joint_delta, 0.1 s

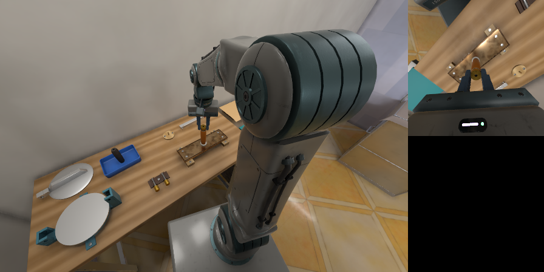R joints 3 2 3 117 0 62 18, 433 -3 144, -1 1 -100, 32 95 0, 23. Torso joints 390. Camera -1 127 580, 65 -20 -74, -29 -96 0

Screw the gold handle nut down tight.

R493500495500498500792477
